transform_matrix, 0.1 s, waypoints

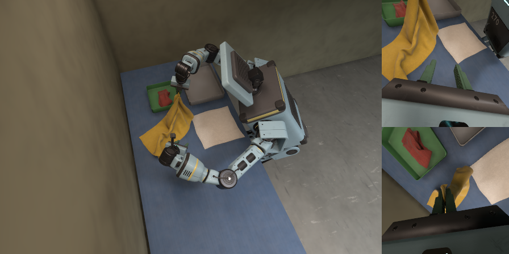R 584 -76 1036, 19 0 -98, -97 12 -19, 5. L 544 270 1004, -26 -72 -64, -94 34 1, 44. Base. Camera 430 939 2179, 5 -55 -83, -100 -3 -4
right matrix: -0.116 -0.974 0.194 0.584 -0.993 0.118 -0.005 -0.076 -0.018 -0.193 -0.981 1.036; gripper: 0.005
left matrix: -0.212 -0.941 -0.264 0.544 -0.606 0.338 -0.720 0.270 0.767 0.007 -0.642 1.004; gripper: 0.044
base: 0.000 0.000 0.000

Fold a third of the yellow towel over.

right matrix: -0.110 -0.973 0.201 0.576 -0.994 0.111 -0.006 -0.087 -0.017 -0.201 -0.979 1.082; gripper: 0.000
left matrix: -0.209 -0.943 -0.260 0.544 -0.609 0.333 -0.720 0.270 0.765 0.008 -0.643 1.004
